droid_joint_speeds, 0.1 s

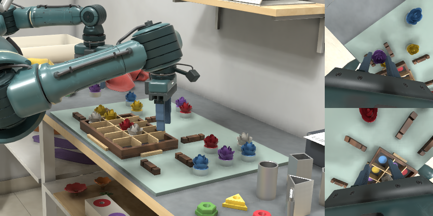R joints 111 23 -109 89 -73 81 -74, 492 -89 74, 3 -3 -100, -70 -71 0, 52. L joints 107 54 -96 104 101 -95 96, 447 249 105, 1 0 -100, 71 -70 0, 39. Torso joints 251. Base. Camera -196 -1237 514, 49 82 -29, 86 -51 2

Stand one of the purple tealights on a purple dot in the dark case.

[-0.10, -0.03, -0.05, -0.68, -0.15, 0.09, -0.61, 0.53, 0.04, -0.45, 0.15, 0.21, 0.17, 0.00, 0.67, 0.67, 0.000, 0.000, 0.000, 0.00]
